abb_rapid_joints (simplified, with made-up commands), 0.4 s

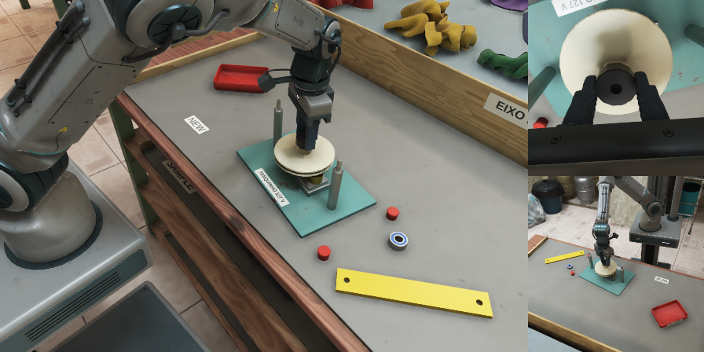R joints 58 41 53 102 -39 57 -142, 538 -175 128, 1 0 -100, 46 89 0, 38. Torso joints 493. Base. Camera 15 -579 661, 50 51 -70, 71 -70 0
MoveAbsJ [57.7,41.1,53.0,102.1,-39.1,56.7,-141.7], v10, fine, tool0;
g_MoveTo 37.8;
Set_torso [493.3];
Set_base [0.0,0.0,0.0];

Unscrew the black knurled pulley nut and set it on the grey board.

MoveAbsJ [58.7,41.4,54.5,102.3,-39.7,57.2,-147.0], v20, fine, tool0;
g_MoveTo 0.2;
